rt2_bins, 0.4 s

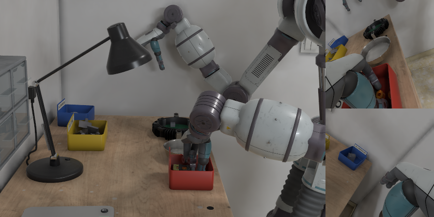R 644 -321 207, 0 0 -100, 99 10 0, 119, tips 21 -14 152, 30 130 154, 6 130 155. L 402 395 26, 0 0 -100, -40 92 0, 14, tips 23 -36 153, 23 -85 154, 9 -55 81. Base. Camera 396 1662 567, 8 -96 -27, -100 -9 3

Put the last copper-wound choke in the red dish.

0 128 128 128 128 128 128 0 128 128 128 128 128 128 128 128 128 132 112 178 128 127 131 226 126 129 128 128 130 129 127 129 138 128 128 128
